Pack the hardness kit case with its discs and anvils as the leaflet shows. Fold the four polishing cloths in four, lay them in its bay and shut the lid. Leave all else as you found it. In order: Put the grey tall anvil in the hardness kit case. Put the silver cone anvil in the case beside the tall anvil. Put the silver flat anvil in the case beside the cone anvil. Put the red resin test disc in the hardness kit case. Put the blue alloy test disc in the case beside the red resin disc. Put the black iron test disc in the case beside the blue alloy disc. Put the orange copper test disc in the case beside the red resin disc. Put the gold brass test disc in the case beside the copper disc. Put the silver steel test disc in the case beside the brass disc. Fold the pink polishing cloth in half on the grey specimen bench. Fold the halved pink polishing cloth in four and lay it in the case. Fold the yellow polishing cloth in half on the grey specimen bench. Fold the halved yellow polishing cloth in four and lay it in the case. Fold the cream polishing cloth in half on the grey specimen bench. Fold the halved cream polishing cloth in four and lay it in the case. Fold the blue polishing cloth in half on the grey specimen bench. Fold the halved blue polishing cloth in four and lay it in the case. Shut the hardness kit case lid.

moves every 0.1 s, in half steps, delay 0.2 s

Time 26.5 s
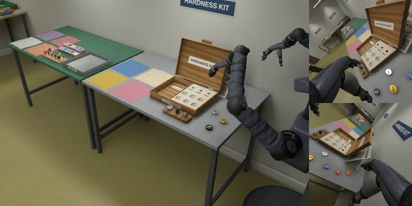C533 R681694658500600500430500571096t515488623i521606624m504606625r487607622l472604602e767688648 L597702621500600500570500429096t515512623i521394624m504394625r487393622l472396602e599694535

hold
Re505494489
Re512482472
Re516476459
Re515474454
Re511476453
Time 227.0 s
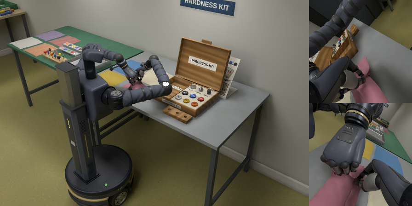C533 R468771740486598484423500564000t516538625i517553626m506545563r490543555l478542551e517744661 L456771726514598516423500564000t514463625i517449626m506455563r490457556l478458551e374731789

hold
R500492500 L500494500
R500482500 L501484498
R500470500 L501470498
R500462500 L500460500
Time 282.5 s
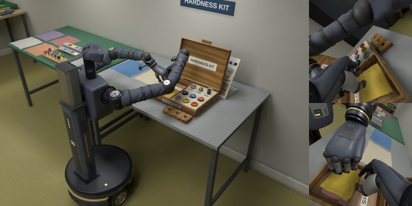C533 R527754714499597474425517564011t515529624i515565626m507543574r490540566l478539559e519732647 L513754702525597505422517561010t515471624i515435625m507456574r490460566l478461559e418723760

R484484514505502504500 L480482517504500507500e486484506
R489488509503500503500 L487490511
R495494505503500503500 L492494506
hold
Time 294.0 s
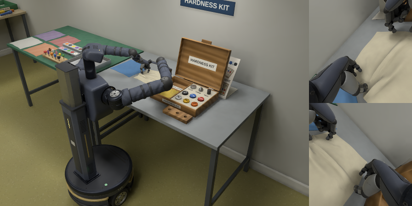C533 R518777758500600500541500591020t515522624i515572625m506543574r490540566l478539560e517732656 L478780792501600500419501442025t515482624i515427625m507457574r491460565l479461559e377728787

L509504511t500498500
L511504513t500497500e505498497
L511504513t500496500
L511504513t500495500
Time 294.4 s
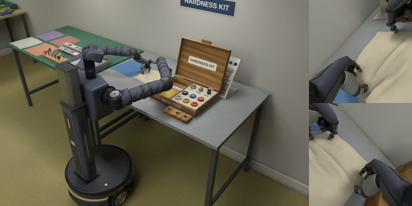C533 R518777758500600500541500591020t515522624i515572625m506543574r490540566l478539560e517732656 L479780793500600500419500442027t515484624i515427625m507457574r491460565l479461559e379728787

L513504514
L513504514t500496500
L513504514t500496500
L513504514
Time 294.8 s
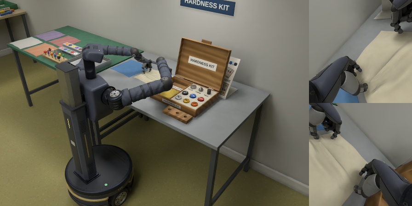C533 R518777758500600500541500591020t515522624i515572625m506543574r490540566l478539560e517732656 L482780796500600500419500442023t515481625i515427625m507457574r491460565l479461559e381729786

L511504512
L509504511
L508504509
L506504508t500499500
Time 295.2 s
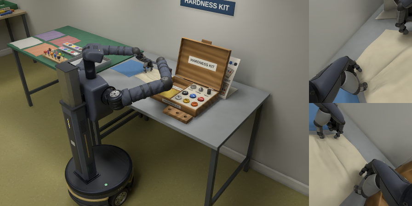C533 R518777758500600500541500591020t515522624i515572625m506543574r490540566l478539560e517732656 L484780799500600500419500442021t515478625i515427625m507457574r491460565l479461559e383729786

L505504505
hold
Lt500500499
hold
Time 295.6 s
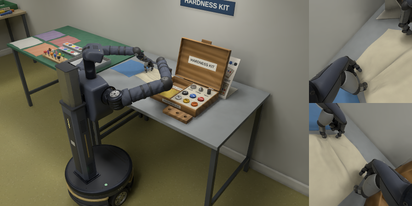C533 R518777758500600500541500591020t515522624i515572625m506543574r490540566l478539560e517732656 L485780800500600500419500442021t515478625i515427625m507457574r491460565l479461559e384730786

hold
Lt500509500i500492500
L500504500t500520500i500483500
Lt500527499i500481500
Lt500525498
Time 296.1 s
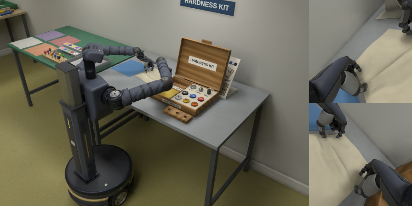C533 R518777758500600500541500591020t515522624i515572625m506543574r490540566l478539560e517732656 L486780800501600500419501442028t515482624i515422626m507457574r491460565l479461559e384730786

Lt500517498
hold
Lt500498501i500501500
Lt500486503i500505501m500500499l500500499
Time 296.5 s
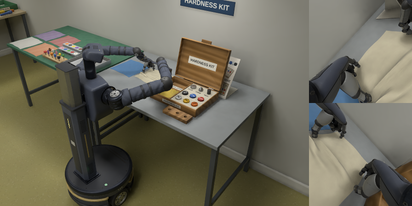C533 R518777758500600500541500591020t515522624i515572625m506543574r490540566l478539560e517732656 L486781800501600500419501442064t515511622i515407626m507457574r491460565l479461559e384730786

Lt501480503i501511501m500500497r500500497l500500497
Lt501478502i501514501l501500497
Lt501485501i500509500m500500497r500500497
Lt501488500i500506499m500500497r500500497l501499498
Lt501484498i500512497m500500497l500500498
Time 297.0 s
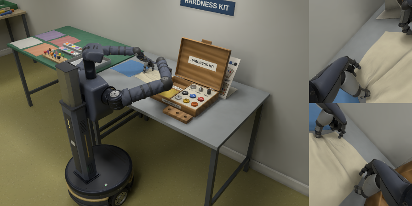C533 R518777758500600500541500591020t515522624i515572625m506543574r490540566l478539560e517732656 L485780800500600500419500442040t515493625i516419627m507457571r491460563l479461556e384730786

Lt501485498i501511498m500500497r499500497l500500498
Lt500502499i499494500m500500502r499500502l500500502
Lt500519500i499480501m499500506r500500503l500500503
Lt500528500i499477501
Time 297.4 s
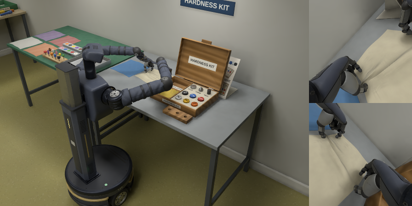C533 R518777758500600500541500591020t515522624i515572625m506543574r490540566l478539560e517732656 L485780800500600500419500442021t515479624i516430624m507457568r491460560l479461554e384730786

Lt500525499i500486500m500499504r500500502l500500502
Lt500517498r500500502l500500502
hold
Lt501503499r500500502
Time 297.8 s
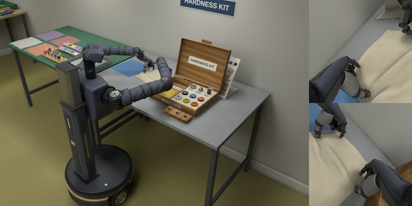C533 R518777758500600500541500591020t515522624i515572625m506543574r490540566l478539560e517732656 L486781800500600500419500442056t515503624i515407626m506457574r490460563l479461557e384730786

Lt501499500r500499501l500500501
Lt501497500
L500500500t500495500
L500496500t500494501
L500488500t500494501
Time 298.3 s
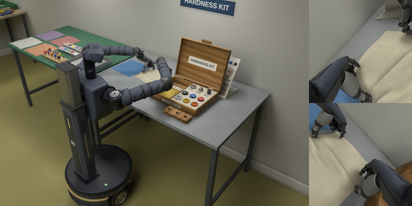C533 R518777758500600500541500591020t515522624i515572625m506543574r490540566l478539560e517732656 L486781800501600500419501442061t515508623i515406626m506456574r490460566l478461560e384730786

L499480498t500494501
L495474495
L492472491
L487472488500498500500e492478498
